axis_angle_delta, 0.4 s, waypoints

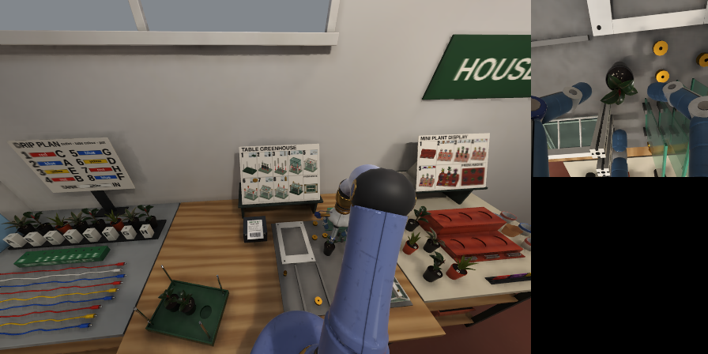R 481 -200 155, 0 0 -100, 80 -59 0, 67, tips 0 -42 146, 36 21 147, -36 21 147. Base. Camera 27 143 805, 81 -8 -58, -9 -100 0

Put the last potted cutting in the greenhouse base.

position: 0.0 0.0 -9.5; rotation: -0.64 -0.75 -0.17 0.3; gripper: 6.7; thumb: 0.0 0.1 0.0; index: 0.0 0.0 0.0; middle: 0.0 0.0 0.0
base: 0.0 0.0 0.0
